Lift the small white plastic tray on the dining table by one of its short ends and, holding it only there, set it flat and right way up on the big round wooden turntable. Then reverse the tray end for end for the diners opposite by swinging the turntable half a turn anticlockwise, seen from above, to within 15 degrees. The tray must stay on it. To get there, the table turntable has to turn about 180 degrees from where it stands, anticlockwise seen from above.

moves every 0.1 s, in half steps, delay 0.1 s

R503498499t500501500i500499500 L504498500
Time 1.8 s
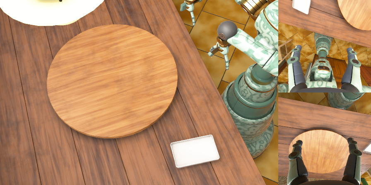C562 R540812511500600500551500414083t500451596i500549597e569786564 L563786435500600500448500586083t500550596i500451597e615754400

R506502489500498500500t500509500i500488500
R510510472497496501500t500512500
R516522446495492502500t500511500i500489500 L503500499
R520532422492486504500t500508499i500490499
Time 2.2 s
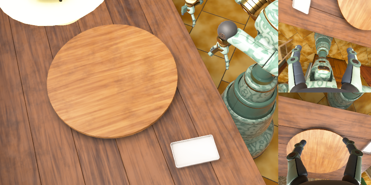C562 R541813506499600498553499415067t500460597i500538597e568785563 L563786435500600500448500586083t500550596i500451597e615754400

R523538408490482505500t500507500i500489500
R525540405487480506500t500506500i500489500
R525540405487478506500t500506500i500488500
R525540405485476507500t500506500i500489500
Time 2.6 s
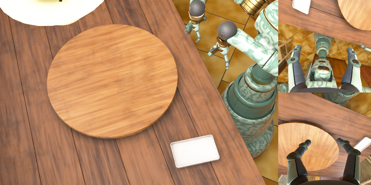C562 R545823484496599489566494425045t500469597i500525597e558776550 L563786435500600500448500586083t500550596i500451597e614754400

R525540405485474507500t500507500i500495500
R525538405485474507500t500507500i500496500
R525538405485474507500t500504500
R525540405483472506500t500505500
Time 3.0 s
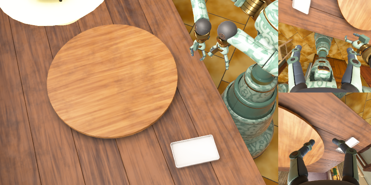C562 R550832462495597477580490441031t500477597i500519597e550774533 L563786435500600500448500586083t500550596i500451597e614754400

R525540405483472506500i500495499e474510409
R524540407482472508500t500511497i500485495e480514409
R524540407484472509500t500504499i500494498e485522413
R522540406484472509500t500500501i500504501e490534411
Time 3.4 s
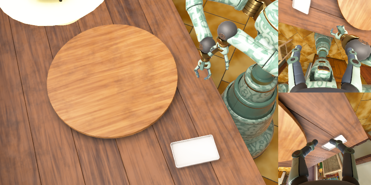C562 R555842441496593464591489461013t500485595i500509594e545778514 L563786435500600500448500586083t500550596i500451597e614754400

R523540404482472508500t500497501e496538413
R524540407483472506500e501542417
R524540407485472507500e509544418
R522542406485472507500e516546416
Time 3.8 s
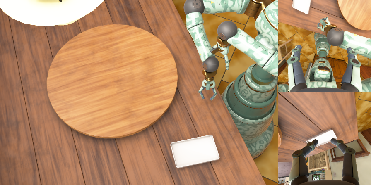C562 R560851420500588452598491483024t500482596i500517597e545786496 L563786435500600500448500586083t500550596i500451597e615754400

R522542406485474507500e522544423
R522538406485476507500
R523542408485476507500
R523546408487476506500
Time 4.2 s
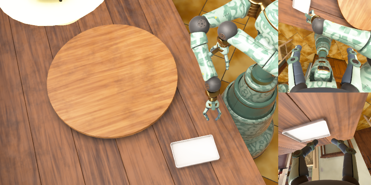C562 R565860398506582443600495503025t500482596i500518597e552797479 L563786435500600500448500586083t500550596i500451597e615754400

R521550414487480506500
R519558420487482506500
R513556441490486505500
R507548470495490502500
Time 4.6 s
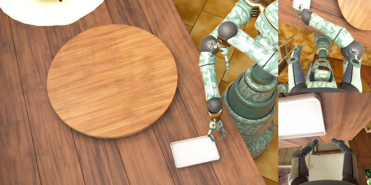C562 R569872381512577438598499517025t500482596i500518597e565813466 L564786435500600500448500586083t500550596i500451597e615754400

R501532492497494503500
R501512503
R500500504
R500498504500500500500
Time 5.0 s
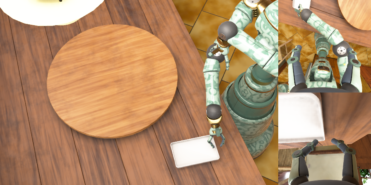C562 R569877379513576437598500520025t500482596i500518597e569818464 L564786435500600500448500586083t500550596i500451597e615754400

hold
Ri500498500
R502504505t500504501i500494500
R501516509
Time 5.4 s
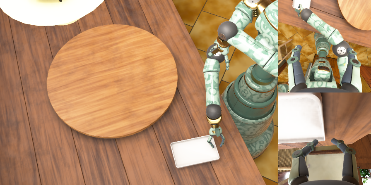C562 R569878380513577437598500520023t500483596i500516597e570819464 L563786435500600500448500586083t500550596i500451597e615754400

R502522507t500505500i500494500
R502520505t500506500i500494500
R502514505t500506500i500494500
Rt500506500i500494500
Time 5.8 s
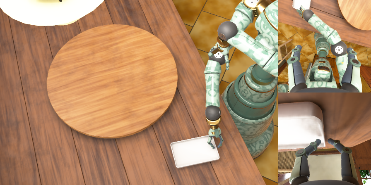C562 R569882380513577437598500520011t500489597i500510597e572821464 L563786435500600500448500586083t500550596i500451597e615754400

Rt500506500i500494500
R503496503t500506500i500494500
Rt500502499i500497499
Rt500513492i500480487
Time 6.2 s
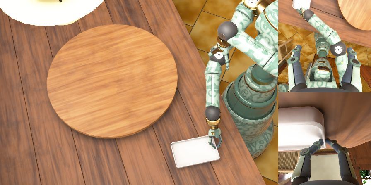C562 R569883380513577437598500520000t500494597i500506598e573822464 L563786435500600500448500586083t500550596i500451597e615754400

Rt500522483i500469472
Rt500527477i500466462
Rt500525478i500467464
Rt500525479
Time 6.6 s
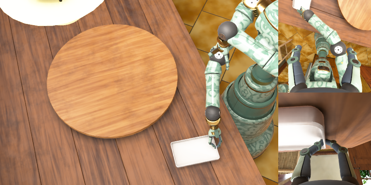C562 R569883380513577437598500520000t500496595i500503596e573822464 L563786435500600500448500586083t500550596i500451597e615754400

Ri500466465
Rt500524480
hold
R504494508
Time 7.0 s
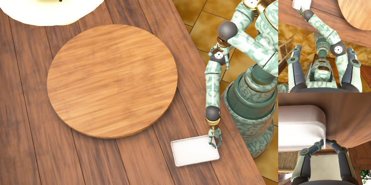C562 R569883380513577437598500520000t500496595i500504596e573822464 L563786435500600500448500586083t500550596i500451597e615754400

hold
hold
hold
R503484503
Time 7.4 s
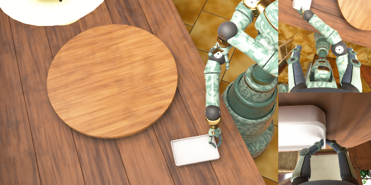C562 R569882381513577437598500520000t500496595i500504596e572822464 L563786435500600500448500586083t500550596i500451597e615754400

R502470505
R499452508e465462508
R493438512e457450512
R485436518
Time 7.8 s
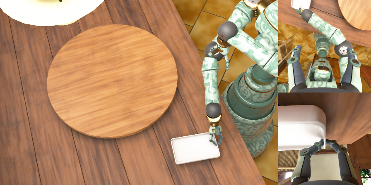C562 R568875381513576437598500520000t500496595i500504596e567817466 L563786435500600500448500586083t500550596i500451597e615754400

R480440525
R481456523
R485472518
R494486511
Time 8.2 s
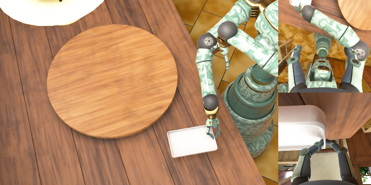C562 R564864385513576437598500520000t500496595i500504596e559808471 L563786435500600500448500586083t500550596i500451597e615754400

hold
hold
hold
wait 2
R502500501
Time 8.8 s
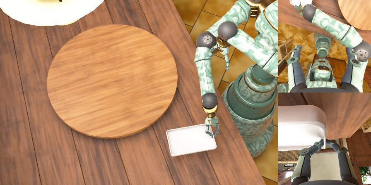C562 R563863386513576437598500520000t500496595i500504596e558807472 L563786435500600500448500586083t500550596i500451597e615754400

hold
hold
hold
R491498514500502500500
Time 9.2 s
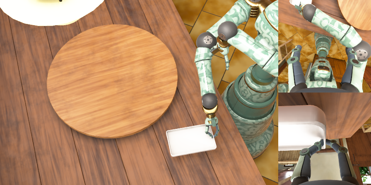C562 R563864385513576437598500520000t500496595i500504596e558807472 L563786435500600500448500586083t500550596i500451597e615754400

R474498529500506500500
R453498547500512500500e473488537
R435498559499516502500e467486548
R427498569499520502500e466488556
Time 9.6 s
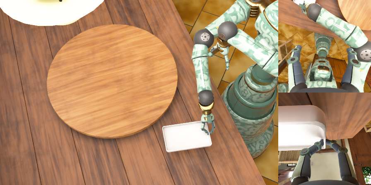C562 R555864392509576436599500514000t500496595i500504596e552805479 L563786435500600500448500586083t500550596i500451597e615754400

R424498572500522500500e470490557
R425498570500524500500
R425498570500526500500
R425498570500526500500
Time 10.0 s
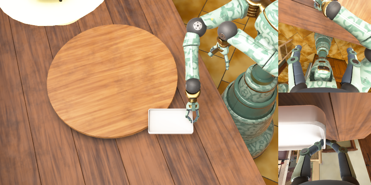C562 R538864407498576436600500496000t500496595i500504596e546802493 L563786435500600500448500586083t500550596i500451597e615754400

R425500570500526500500t500524481i500466464
R427500571500526500500e490496543
R426498568500526500500
R426498568500524500500
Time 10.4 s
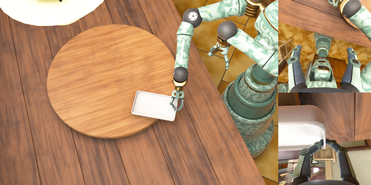C562 R520864423485576437597499477000t500496595i500504596e544801504 L563786435500600500448500586083t500550596i500451597e615754400

R426498568502522501500
R426500568500520500500
R428504567500516500500
R439518556499510502500
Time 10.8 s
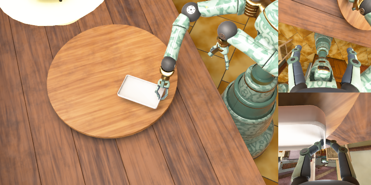C562 R505864436477577440593499463000t500496595i500504596e544803511 L563786435500600500448500586083t500550596i500451597e615754400

R452534542
R474536524
R494528511
R501512503
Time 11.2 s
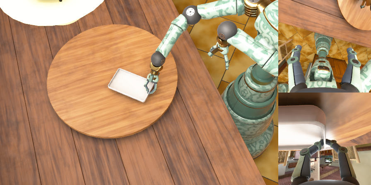C562 R493871446474576441591500459000t500496595i500504596e546812512 L563786435500600500448500586083t500550596i500451597e615754400

R504502500 L504498500
hold
hold
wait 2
R505496498
